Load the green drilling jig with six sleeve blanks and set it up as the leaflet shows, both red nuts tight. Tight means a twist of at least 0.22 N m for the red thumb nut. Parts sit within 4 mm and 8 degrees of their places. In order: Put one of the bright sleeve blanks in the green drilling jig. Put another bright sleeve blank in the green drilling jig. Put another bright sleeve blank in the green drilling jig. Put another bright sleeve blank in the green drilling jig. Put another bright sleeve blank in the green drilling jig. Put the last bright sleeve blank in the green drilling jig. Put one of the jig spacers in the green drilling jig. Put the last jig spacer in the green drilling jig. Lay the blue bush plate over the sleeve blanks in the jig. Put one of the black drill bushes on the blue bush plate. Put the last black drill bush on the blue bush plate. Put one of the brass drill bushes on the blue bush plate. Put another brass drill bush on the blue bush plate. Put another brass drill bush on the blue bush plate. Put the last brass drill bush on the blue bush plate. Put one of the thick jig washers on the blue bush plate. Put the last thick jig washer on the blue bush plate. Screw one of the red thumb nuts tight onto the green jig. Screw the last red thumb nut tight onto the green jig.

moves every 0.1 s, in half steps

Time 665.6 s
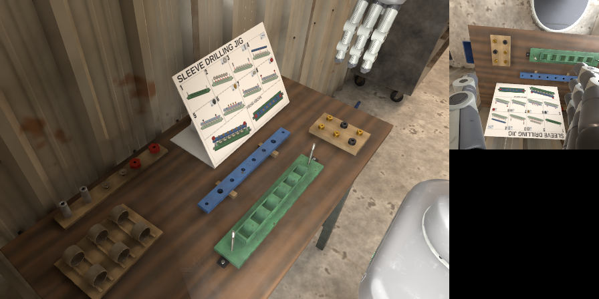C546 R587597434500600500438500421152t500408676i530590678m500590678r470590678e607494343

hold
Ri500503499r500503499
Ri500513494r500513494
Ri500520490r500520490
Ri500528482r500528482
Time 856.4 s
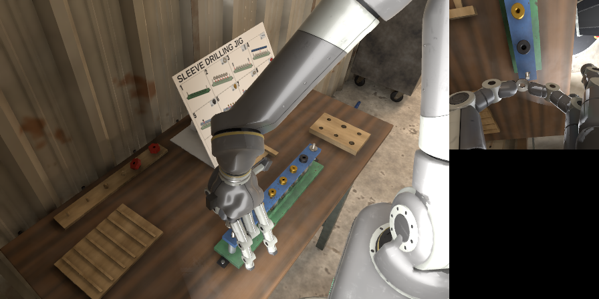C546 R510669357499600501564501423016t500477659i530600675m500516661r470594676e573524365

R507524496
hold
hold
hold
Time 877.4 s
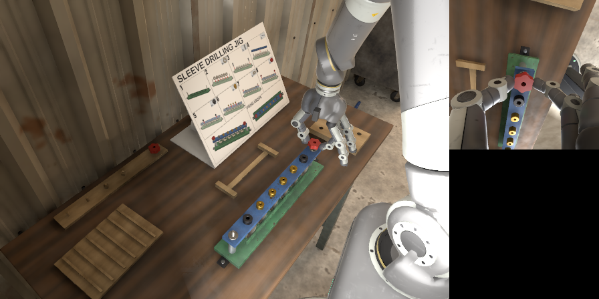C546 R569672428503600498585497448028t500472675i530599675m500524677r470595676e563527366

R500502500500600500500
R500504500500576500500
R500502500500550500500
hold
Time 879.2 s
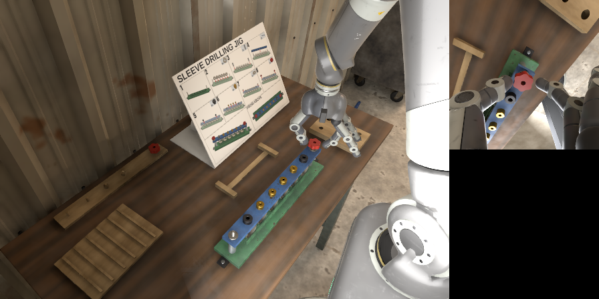C546 R569671429504600500599496488039t500468675i530614666m500530678r470612667e566526366

R500500500500388500500i500506495r500512491
R500500500500390500500r500510492
R500500500500392500500i500505496r500505495
R500500500499392498500i500505496
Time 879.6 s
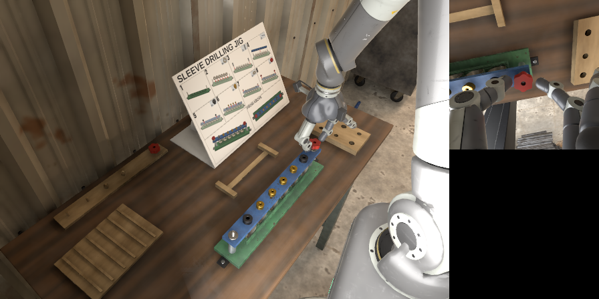C546 R569671429504600503573495568039t500468675i530617664m500530678r470622660e572525366

R500498500500392500500r500503497e540496501
R500498500498396501500i500505496r500503497
R503500501500398500500i500505495r500503497
R500500500500398500500r500503497
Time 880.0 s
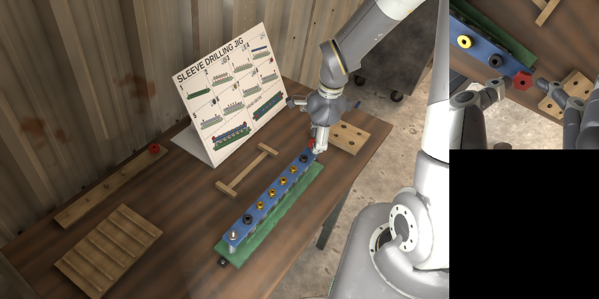C546 R569671429501600505500495600039t500468675i530621660m500530678r470619662e581524366

R499500498500400500500i500504496r500503497
R500500500498402501500r500503497
R500500500498402501500
R500500500499402503500r500503497
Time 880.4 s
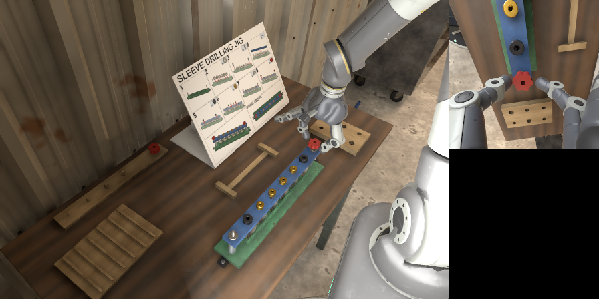C546 R569671429497600504430495571039t500468675i530621661m500530678r470617663e588525367

R500500500501402502500r500503497e545508508
R502500499501402502500
R502500499498402501500i500505496r500505496
R500500500498400501500r500506495
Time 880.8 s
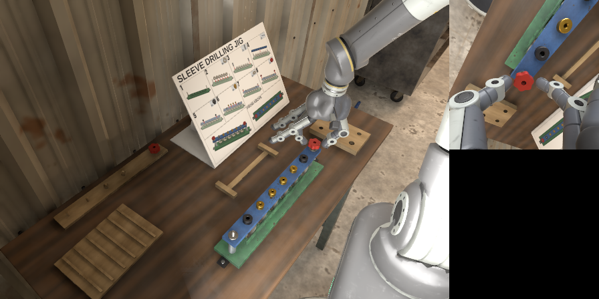C546 R569671429494600500400494501039t500468675i530622659m500530678r470617664e597527369

R500500500500396500500
R501500502500394500500i500501499r500505496
R501500502498394501500r500505496
R500502500498394501500e537522515
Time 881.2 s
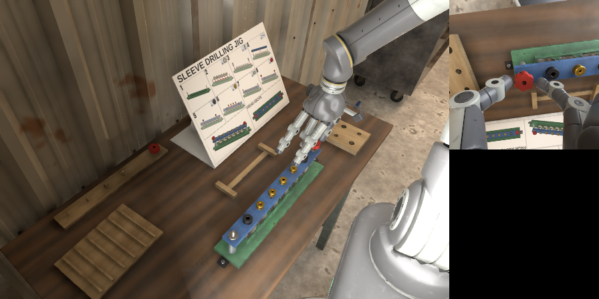C546 R569671429496600495432494427039t500468675i530625657m500530678r470622660e605530372

R500504500498392501500r500503497
R500504500498388501500r500503497
R497504499500396500500
R500504500500422500500r500504496
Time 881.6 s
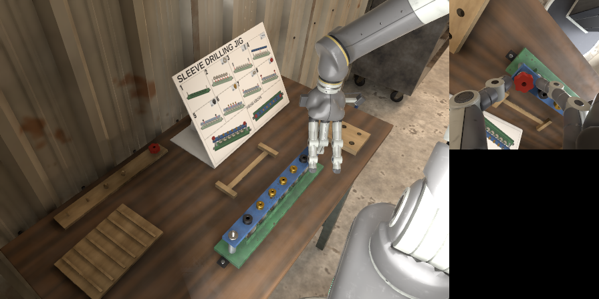C546 R569672429501600493506493400039t500468675i530625657m500530678r470622660e611534375

R500502500500450500500
R500500500500478500500
hold
hold
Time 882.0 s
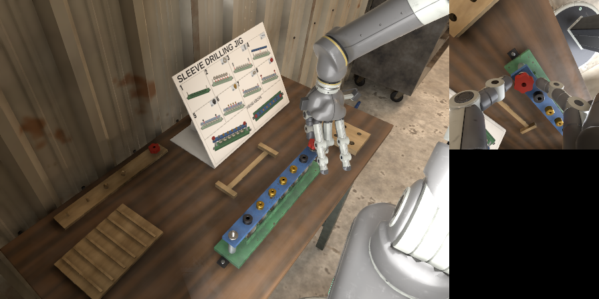C546 R570672429502600493522493403039t500468675i530625657m500530678r470622660e612535376

Rt500504500m500495500r500503497
R500500500500504500500
R500500500500510500500
R500500500500514500500t500504500m500495500
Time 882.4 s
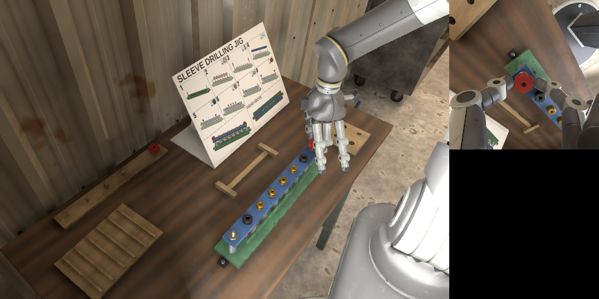C546 R570672429501600493518493402033t500470676i530625657m500527678r470621660e612535376

R500500500500522500500t500501500m500497499
R499500498500534500500t500505498i500497503m500491497r500501499
R499500498500554500500t500509497i500493506m500485494r500497502
R500500500500572500500t500511497i500493506m500483494r500494505
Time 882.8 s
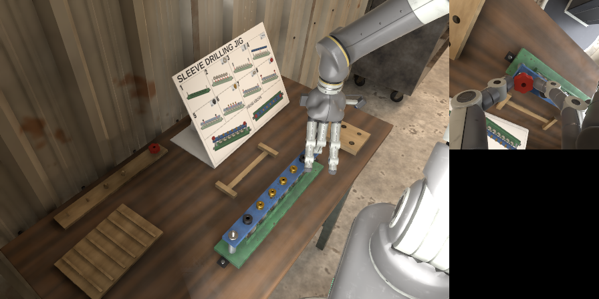C546 R570672428499600493490493401030t500471675i530622659m500525677r470619662e610534375

R498500501500588500500t500511497i500492506r500493505
R498500501500602500500i500492506m500483495r500495504e482486490
R498500501500606500500i500492506r500495503
R498500501500606500500i500492505r500494504
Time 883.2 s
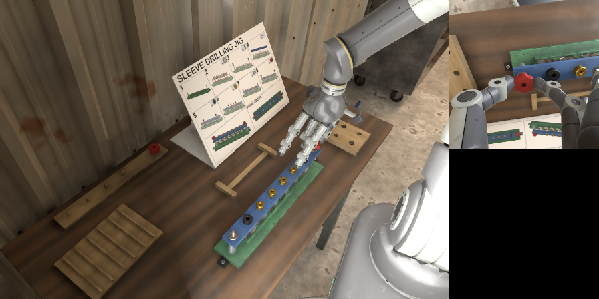C546 R569672428494600496418493443029t500472675i530612667m500525678r470610669e605531373

R498500501502606499500i500492505
R498500501502604499500i500492505r500495503
R499500503500602500500i500492505
R501500502500602500500
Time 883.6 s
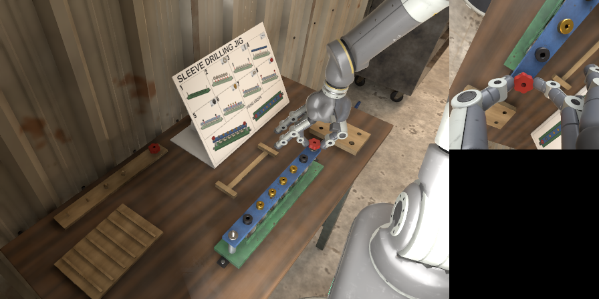C546 R569672428493600501402493521029t500472675i530602673m500524678r470604672e597527370

R501500502502600499500i500496502r500497502
R501500502502598499500
R501500502500598500500
R502500503500598500500i500498501r500500499e468494493
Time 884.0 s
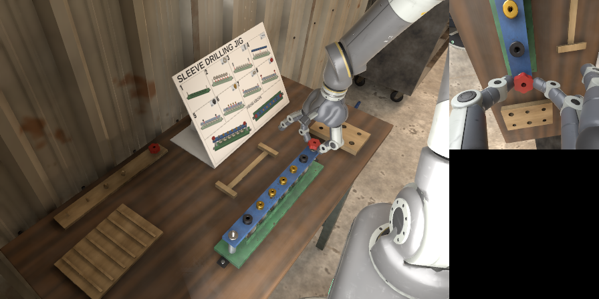C546 R569672429496600505445493583029t500472675i530599675m500524678r470602674e588525367

R501500502502598499500
R503500501502598499500r500500499
R503500501500598500500r500496502
R503500501500598500500i500499500r500493503
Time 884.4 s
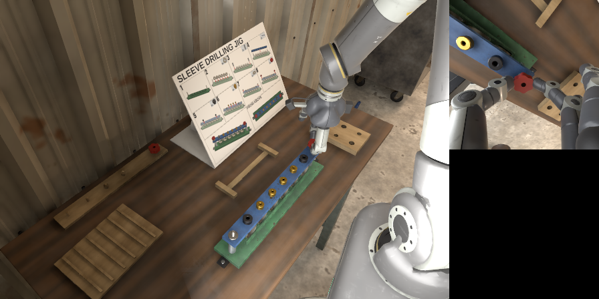C546 R569672429501600507519493598029t500472675i530598675m500524678r470600674e580524366

R503500501499598498500
R503500501499600498500
R502500499502602499500i500498501m500484495r500498501
R503500498502604499500e467506503
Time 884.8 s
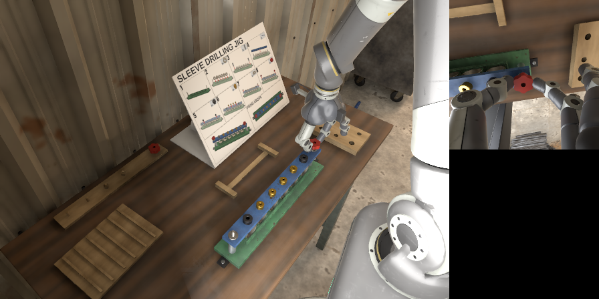C546 R569672429506600504583493556029t500471676i530596676m500524678r470595676e571525366

R502500499499606498500
R502500499499608498500
R501502497500608500500
R501500497500608500500
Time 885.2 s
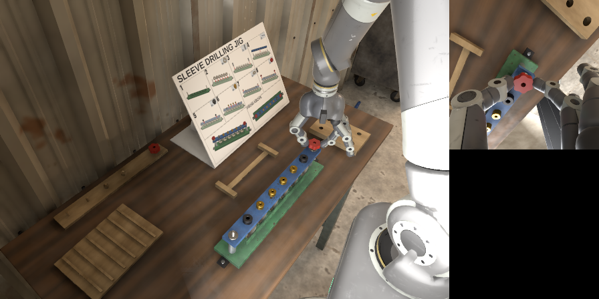C546 R570672429506600498597493475029t500471676i530595676m500524678r470594676e563527367

R501500497499608498500e472512503
R499502498501606497500
R499500498502604499500
R499500498500586500500
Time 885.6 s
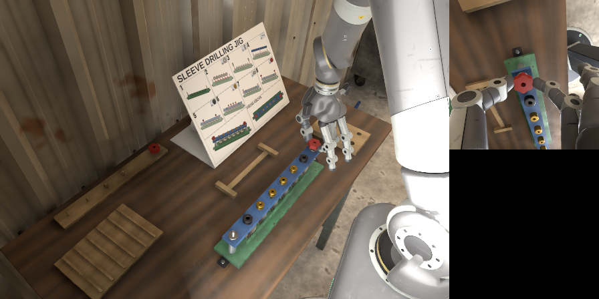C546 R570672429503600494548493413029t500471676i530595676m500524678r470594676e557530367

R500500500500562500500
R500500500500534500500
hold
hold
Rt500509498m500487496
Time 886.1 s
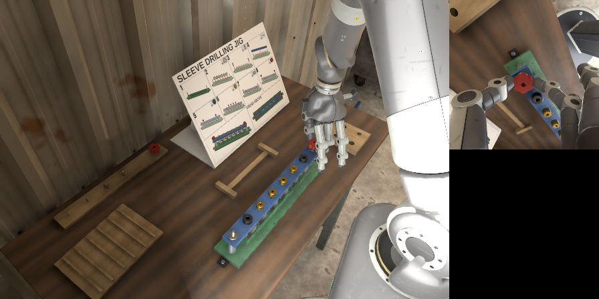C546 R570672429502600493528493404029t500471676i530595676m500524678r470594676e554531368

Rt500503499m500495499
R497498499500496500500t500499500m500501500
R497498499500492500500t500498500m500502500
R500498500500474500500t500497500m500503500
